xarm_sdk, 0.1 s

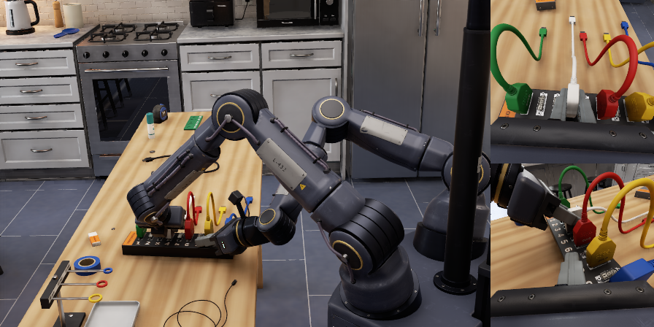R 523 218 44, 89 25 -38, 27 -96 -1, 0. L 622 232 56, 44 -60 -66, -81 -58 -1, 14. Base. Camera -547 1116 803, 66 -65 -37, -72 -70 -4
right.set_servo_cartesian([522.7, 218.0, 43.7, -178.7, -67.4, 14.4])
right.set_gripper_position(0)
left.set_servo_cartesian([621.6, 231.9, 55.9, -179.5, -48.3, -54.6])
left.set_gripper_position(110)
base.move(0.0, 0.0, 0.0)

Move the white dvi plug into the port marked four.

right.set_servo_cartesian([521.7, 216.1, 28.8, -179.5, -65.0, 15.3])
left.set_servo_cartesian([622.5, 231.2, 54.4, -179.6, -48.3, -54.5])
left.set_gripper_position(233)
base.move(0.0, 0.1, 0.0)
